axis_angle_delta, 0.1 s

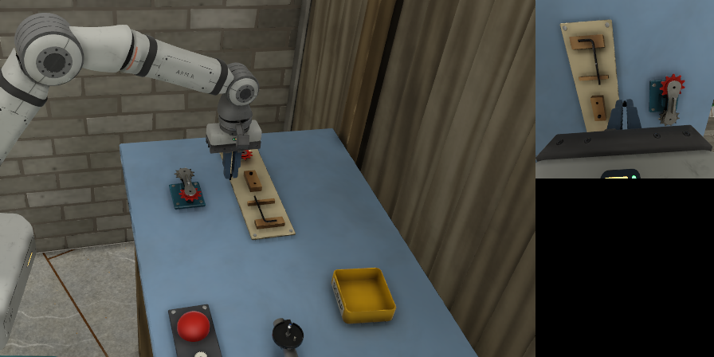R 607 217 73, 1 0 -100, -97 -24 -1, 7. Camera 529 -864 910, 12 78 -61, 99 -7 11

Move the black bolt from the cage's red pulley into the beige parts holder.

position: 2.7 1.2 -0.3; rotation: 0.01 -0.01 -1.00 26.0; gripper: 0.0
